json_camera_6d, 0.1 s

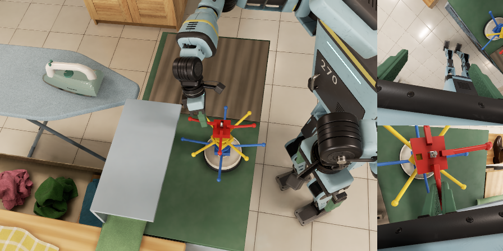R 51 -12 1245, 26 75 61, -6 64 -77, 7. L 277 124 828, 10 49 87, -37 -79 49, 110. Base. Camera 1323, -10 -49 -87
{"right": {"position": [0.051, -0.012, 1.245], "rotation": [0.965, -0.161, -0.208, -0.059, 0.640, -0.766], "gripper": 0.007}, "left": {"position": [0.277, 0.124, 0.828], "rotation": [-0.926, 0.364, -0.102, -0.365, -0.791, 0.491], "gripper": 0.110}, "base": [0.000, 0.000, 0.000]}

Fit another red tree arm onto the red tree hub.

{"right": {"position": [0.051, -0.010, 1.249], "rotation": [0.965, -0.160, -0.209, -0.060, 0.640, -0.766], "gripper": 0.000}, "left": {"position": [0.277, 0.124, 0.828], "rotation": [-0.926, 0.364, -0.102, -0.365, -0.791, 0.491], "gripper": 0.110}, "base": [0.000, 0.000, 0.000]}
